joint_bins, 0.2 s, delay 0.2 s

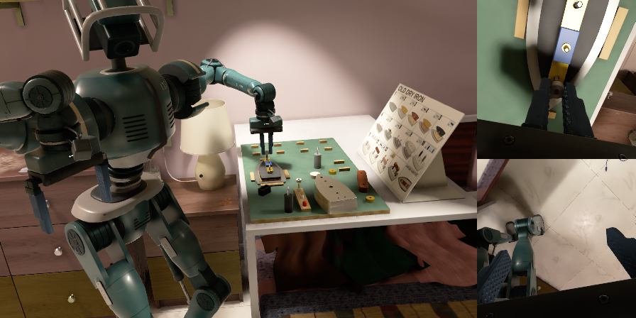R joints 10 107 10 123 -65 97 -145, 307 -370 275, 0 0 -100, 0 -100 0, 110. L joints 90 116 -102 136 -98 82 -33, 216 433 87, 0 0 -100, -80 -60 0, 15. Torso joints 388. Base. Camera 901 -714 603, -53 76 -38, 83 56 -6

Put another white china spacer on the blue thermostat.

128 128 128 128 128 128 128 255 125 126 121 126 122 120 129 28 128 128 128 128
